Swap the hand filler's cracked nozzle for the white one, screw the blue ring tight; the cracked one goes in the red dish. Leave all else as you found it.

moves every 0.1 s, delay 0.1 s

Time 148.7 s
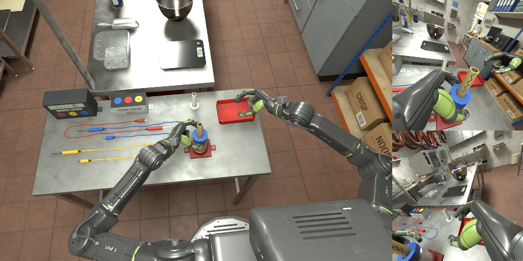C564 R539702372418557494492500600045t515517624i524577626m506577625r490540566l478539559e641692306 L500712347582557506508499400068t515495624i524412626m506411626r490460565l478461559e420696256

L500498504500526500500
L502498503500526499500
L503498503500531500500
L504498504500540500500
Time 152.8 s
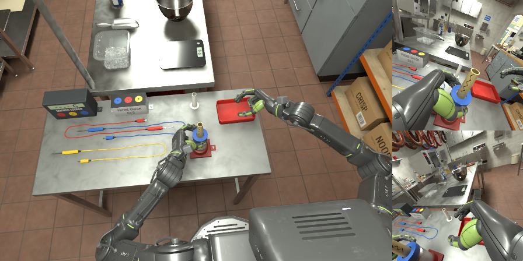C564 R539702372418557494492500600045t515517624i524577626m506577625r490540566l478539559e641692306 L500711346567557547557500418049t515486624i524422625m506422625r490458556l478458551e433714251

L506500496500457500500
L507500497500456500500e583528521
L507499497500456500500e579515526
L507498498500463500500e570506521
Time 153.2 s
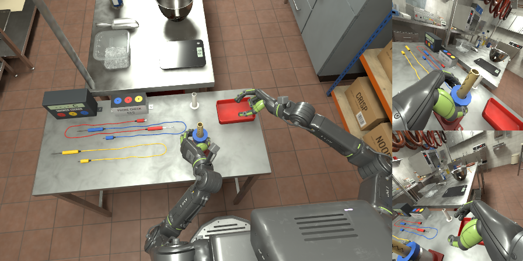C564 R540702372418557494492500600045t515517624i524577626m506577625r490540566l478539559e641692306 L500711346528557577594499467050t515486624i524422625m505422625r490458556l478458551e466732256

L506498499500473501500e553501515
L504498499500484501500e529498510
hold
hold
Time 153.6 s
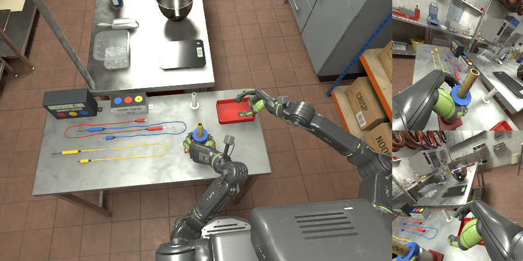C564 R540702372418557493492500600045t515517624i524577626m506577625r490540566l478539559e641692306 L500712346500557582600499501049t514486624i524422625m505422625r490458556l478458551e488733262

hold
Lt502470493i499515497m501515496r500499500
Lt500493500i500504500m500504500r500499500
L501499499500501500500t500502500i500499500m500499500r500501500
L500499500500503500500t500504500i500497500m500497500r500501500
L499499500500511501500t500508500i500494500m500494500r500501501l500500501
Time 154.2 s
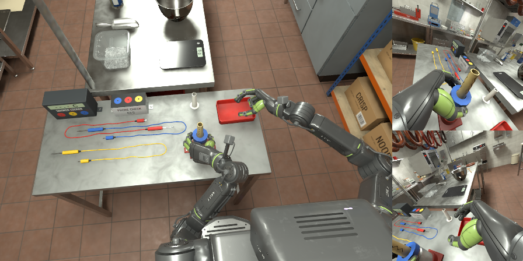C564 R540702372418557494492500600045t515517624i524577626m506577625r490540566l478539559e641692306 L501711346501557582600499500054t514488624i524420625m505419626r490458556l478458551e488733262

L497500500500520501500t501511500i500488500m500489500r500500504l500502504
L494501501499531500500t501506500m501489500r500501503l500501503
L492501502499539500500t500501500i500498500m501496500r500501507l501502505
L493500501500542500500t500498500m501502500r500501505l500500503
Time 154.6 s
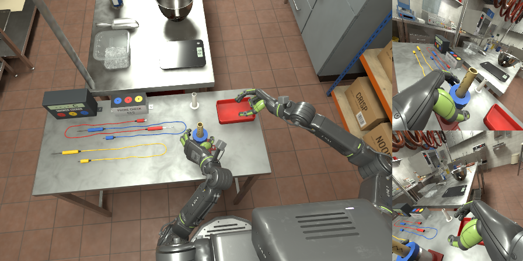C564 R540702372418557494492500600045t515517624i524577626m506577625r490540566l478539559e641692306 L501712347528558577594500466074t515497625i524408625m506408626r490459559l478459554e476733257

L494500502500542499500t500498500m500504500l500500503
L495499503500541499500r500500502l500500502
L496499503500539500500t500499500r500500502e428452498
L497498503500536500500e436445506
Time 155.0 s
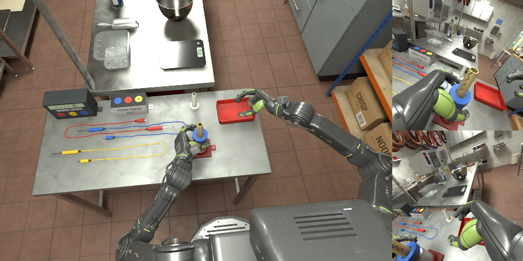C564 R539702372418557494492500600045t515517624i524577626m506577625r490540566l478539559e641692306 L500712347567558547557500418068t515495624i524412626m506411626r490460564l478460558e445723250

L497498504500531499500l500500501e446441513
L497499503500526499500e458443517
L496499503500524500500
L496499504500525500500l501501501
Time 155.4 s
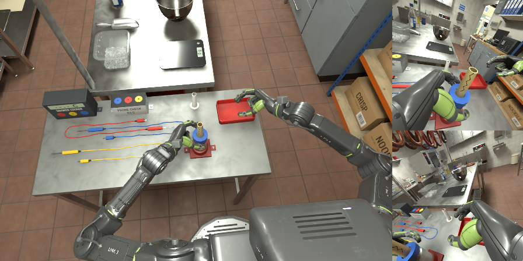C564 R539702372418557494492500600045t515517624i524577626m506577625r490540566l478539559e641692306 L501712347581557513516500401068t515495624i524412626m506412626r490460566l478460559e422700254

L498499505500526500500
L500499505500526500500
L503498503500527500500
L503498504500533500500
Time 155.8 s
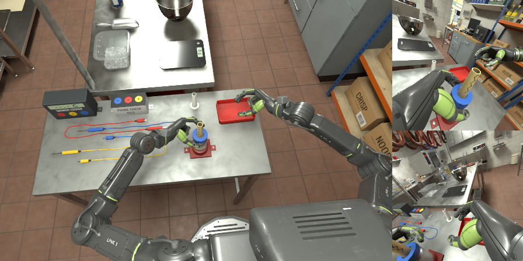C564 R539702372418557494492500600045t515517624i524577626m506577625r490540566l478539559e641692306 L500712348580557482479500402068t515495624i524412626m506412626r490460566l479461560e421694263

L504498504500542500500
L506498504500546500500
L507498503500545500500
L506498502500541500500
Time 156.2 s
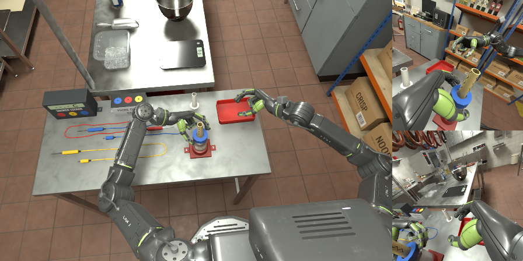C564 R539702372418557494492500600045t515517624i524577626m506577625r490540566l478539559e641692306 L500711349556557440427500432068t515495624i524412626m506412626r490460566l479461560e436696286

L505498500500535500500
L503498499500527501500
L501498498500515501500
L499499498500505501500
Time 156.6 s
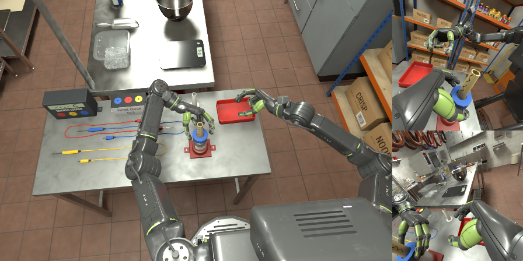C564 R540702372418557494492500600045t515517624i524577626m506577625r490540566l478539559e641692306 L501711349524557421404501472068t515495624i524412626m506412626r490460566l479461560e456686307

hold
hold
hold
hold
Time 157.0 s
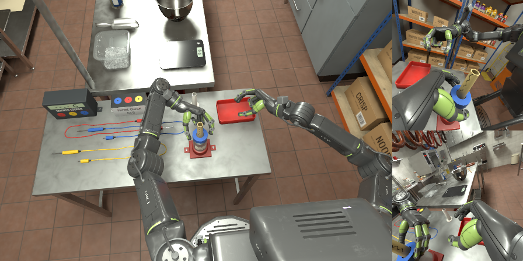C564 R540702372418557494492500600045t515517624i524577626m506577625r490540566l478539559e641692306 L501711349522557421404500473068t515495624i524412626m506412626r490460566l479461560e458685308

Lt500489500i500511500m500512500
L500499498
Lt500489500i500511500m500512500
L500499498500499500500t500501500i500501500m500505500
Lt501485498i499507499m500507498r500500499l500500499
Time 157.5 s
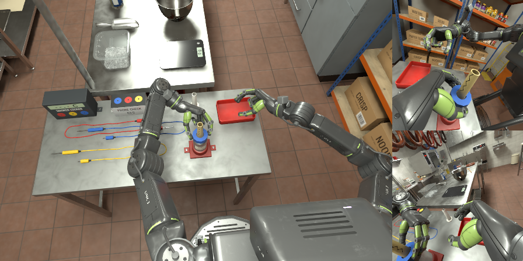C564 R540702372418557494492500600045t515517624i524577626m506577625r490540566l478539559e641692306 L501711349522557421404500473053t515488625i524420626m506421626r490460566l479461560e458685308

L500499498500499500500t502468493i498515497m500514495r500500497l500500497
Lt504456487i498521496m500520493
L499499498501498500500t504458487r500500497
L499499498501491500500t504457486i498523495m499523493r500500497l501499498
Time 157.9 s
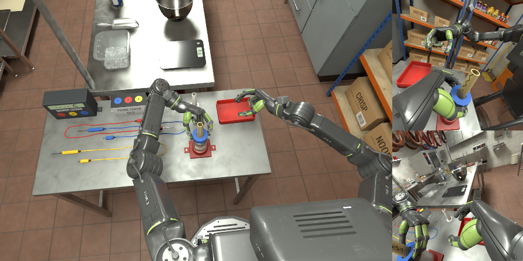C564 R540702372418557494492500600045t515517624i524577626m506577625r490540566l478539559e641692306 L501711349523557421404500471050t515486624i524421625m507422625r491460563l479461557e458685308

L498499498500483500500l501499498
L496500497500472500500t504457486r500500497l501499498
L495500496501463500500r500500497l500500498e450522449
L495500495501458500500e449518440
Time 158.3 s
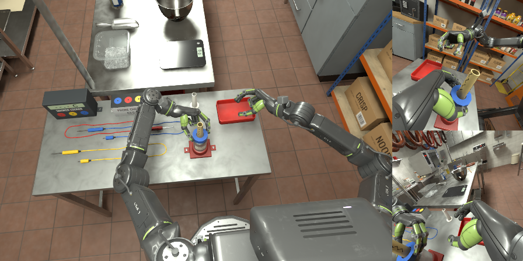C564 R540702372418557494492500600045t515517624i524577626m506577625r490540566l478539559e641692306 L501711349546558432418500443050t515487624i524422625m506422626r491460560l479460555e447692299

L495501494500456500500r499499497l500500498e454511436
L496501493500456500500e460502438
L497501493500457500500
L498501494500464500500r500499499l500499499
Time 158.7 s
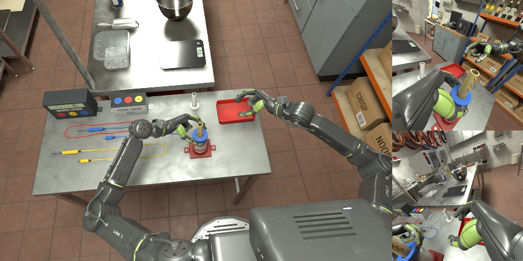C564 R540702372418557494492500600045t515517624i524577626m506577625r490540566l478539559e641692306 L500711348577558473467500405050t515486624i524422625m506422626r490459557l479460552e427696272

L499501495500471500500
L500501495500476500500
L501501495500477500500r500498499l500499499e500510482
L502501495500476500500e514533482
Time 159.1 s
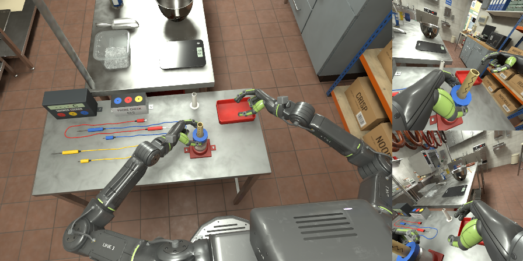C564 R540702372418557494492500600045t515517624i524577626m506577625r490540566l478539559e641692306 L500711347582557507508500400050t516486624i523421625m506422626r490458556l478459552e418691258

L503500495500474500500e529551482
L503500495500472500500e540557486
L503501495500468500500
L504501494500463501500
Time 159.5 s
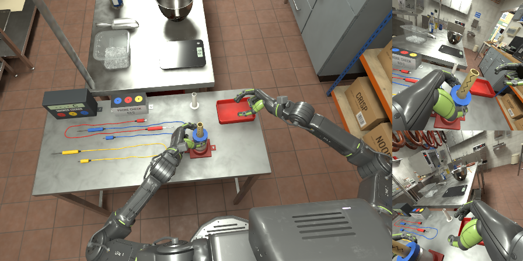C564 R539702372418557494492500600045t515517624i524577626m506577625r490540566l478539559e641692306 L500711347573557537545500411050t515486624i523421625m506422626r490457556l478458551e428708251

L505500495499458501500
L506500495499457500500e583541517
L506499496500456500500e583528522
L507499496500456500500e580515526
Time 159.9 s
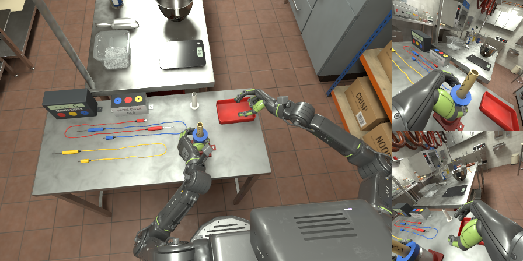C564 R540702372418557494492500600045t515517624i524577626m506577625r490540566l478539559e641692306 L500711346540557572588500452050t515486624i523421625m506422626r490457556l478458551e458729253

L507498497500463500500e571506521
L506498497500473500500
L504498498500484500500
L502498498
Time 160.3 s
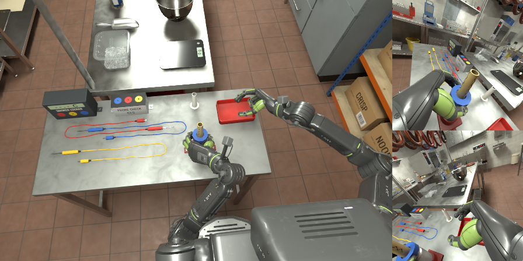C564 R540702372418557493492500600045t515517624i524577626m506577625r490540566l478539559e641692306 L500711346502557582600499498050t515486624i523421625m506422626r490457556l478458551e486733261

hold
hold
L500499499500500500500
hold
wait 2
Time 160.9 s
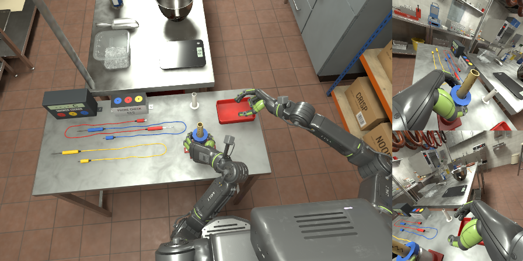C564 R540702372418557494492500600045t515517624i524577626m506577625r490540566l478539559e641692306 L500711346500557582600499501050t515486624i523421625m506422626r490457556l478458551e488733262

L499499499
Lt503457486i499523495m500523492
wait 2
L500498499t502463489i498519496m499520493
L501498498499500501500t501484498i499508499m499509498
Lt500501500i500499500m500499500
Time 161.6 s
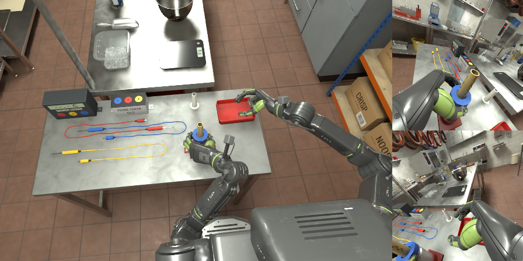C564 R540702372418557494492500600045t515517624i524577626m506577625r490540566l478539559e641692306 L500711346500557582600499501050t515486624i524421625m506422626r490457556l478458551e488733262

Lt500503500i500497500m500497500
L500498498500501500500t500505500i500496500m500496500
L500499499500503500500t500511499i500489500m500490499r500502504l500501503
L498500499500510500500t500508500i500489500m500491499r500501504
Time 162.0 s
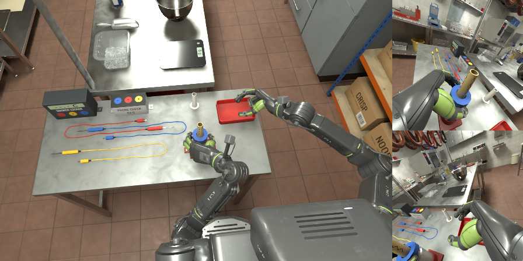C564 R540702372418557494492500600045t515517624i524577626m506577625r490540566l478539559e641692306 L501711346501558582600499500058t515490624i524417626m506417626r490457556l478458551e489733262

L495500500500520500500t500504500i500495500m500496499r500502507l501502506
L493501501500531500500t500499501i500502500l500501503
L492500501500538500500i500504500r500500504l500500503
L493500501500541500500t500498500r500500502l500500502
